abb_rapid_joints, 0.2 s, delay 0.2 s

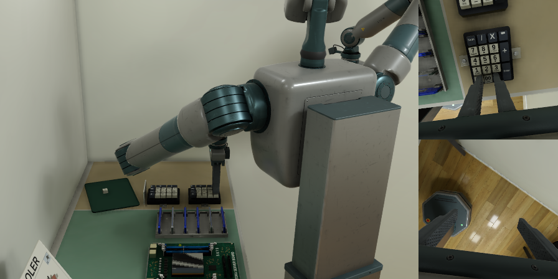R joints -7 134 -12 129 -61 50 -153, 393 -457 322, 0 0 -100, 0 -100 0, 128. L joints 53 21 -76 112 58 -101 149, 474 38 48, 0 0 -100, 91 -41 0, 23. Torso joints 824. Base. Camera -914 805 889, 82 -43 -38, -46 -89 2
T_ROB_R: MoveAbsJ [-7.1,134.1,-11.6,129.4,-61.4,49.9,-153.0], vmax, fine, tool0;
T_ROB_R: g_MoveTo 128.0;
T_ROB_L: MoveAbsJ [53.5,21.5,-76.3,112.0,57.8,-100.9,148.8], vmax, fine, tool0;
T_ROB_L: g_MoveTo 22.5;
Set_torso [824.5];
Set_base [0.0,0.0,0.0];

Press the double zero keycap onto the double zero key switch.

T_ROB_L: MoveAbsJ [53.7,21.6,-76.1,112.2,58.1,-101.2,148.8], vmax, fine, tool0;
Set_base [0.0,-0.1,0.0];
